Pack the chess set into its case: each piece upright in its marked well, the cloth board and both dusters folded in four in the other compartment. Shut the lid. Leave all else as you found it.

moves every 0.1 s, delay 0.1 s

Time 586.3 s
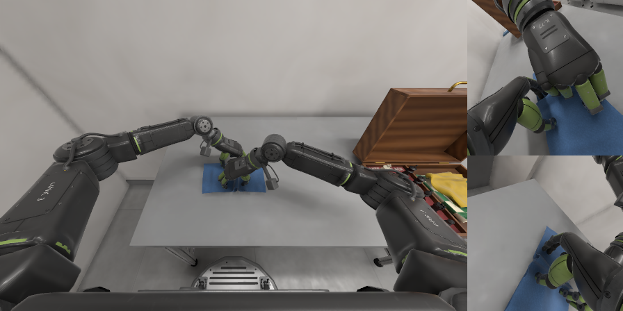C549 R500627328497600508400497494056t514513624i523584625m506584625r490540563l479540557e593585297 L498627350501600493400500493058t515489624i524415626m507418625r490459564l479460557e415568310 E500549

Rt501492500r500500502 Lt500505500i500498500m499494501r500500502
Rt502494501r500500502l500499501 Li500499500m499494501l500500501
Rt501501501l500499501 Lt500501500i500499500m500498501l500501501
Rt501509500i500497500m500497500 Lt500492500i500503500m500504500r500500499
Rt501516499i499493500m500494499r500500497l500500498 Lt501485500i499506500m500507500r500500497l500500498
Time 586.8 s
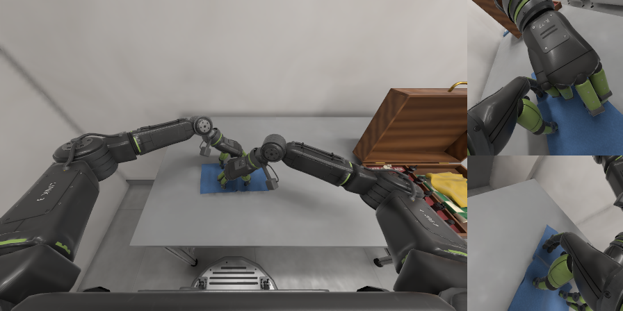C549 R500627328497600508400498494064t514507624i524587625m506585625r490540566l479539559e593585297 L498627350501600493400501493064t515493624i524413626m506415625r490459566l478461559e415568310 E500549

Rt502522498i499491500m500492499l501500497 Lt501481499i499508500m500509499l501499497
Rt502519498i499491500m500492499r500500497 Lt501483498i500508499m500509499r500500497
Rt501510499i500493500m500494500r500500497l501501498 Li500508499m500508499r500500497l501499498
Rt501503500i500494499m500496500r500500497l500500498 Lt500496499m500506500r500500497l500500498
Rt500499501r500500497l500500498 Lt500500501r500500497l500500498
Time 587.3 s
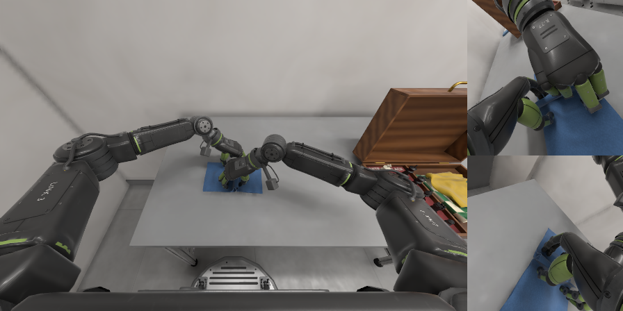C549 R500628328496600508400497494032t515528623i523576625m506575624r490540561l479540555e593585297 L498628350501600492400500493032t516473623i523425625m506428624r490459561l479460555e415568310 E500549

Rt500498501i500497500m500498501r500501497l500500498 Lt500502501i500502500m500502501r500500497l500500498
Rt500497501m500499501r500501499 Lt500503501r500500499
Rt500492502i500502501m500502501r500500502l500500502 Lt499507501i500498501m500496501r500500502l500500502
Rt500487501i501505500m500506500r499501505l500499504 Lt499511501i500494501m500492501r499499505l500500503
Rt500486501m500506500r500500505l500499503 Lt499511501m500491501r500500506l500501503
